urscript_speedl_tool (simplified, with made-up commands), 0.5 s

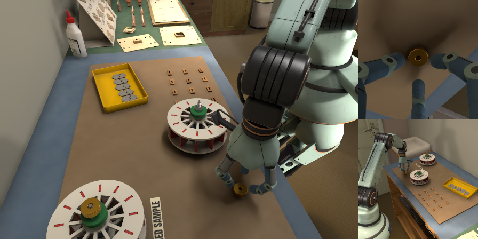R 134 426 293, 1 100 2, 98 -1 21, 37, tips 0 -28 147, 22 13 147, -22 13 147. Base. Camera 487, 0 66 75, 100 0 0

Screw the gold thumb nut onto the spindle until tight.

speedl(in_tool([-0.001, 0.000, 0.024, 0.01, 0.00, -0.19]), a=5)
rq_move(188)
set_thumb([0.000, 0.000, 0.000])
set_index([0.000, 0.000, 0.000])
set_middle([0.000, 0.000, 0.000])
set_base([0.000, 0.000, 0.000])
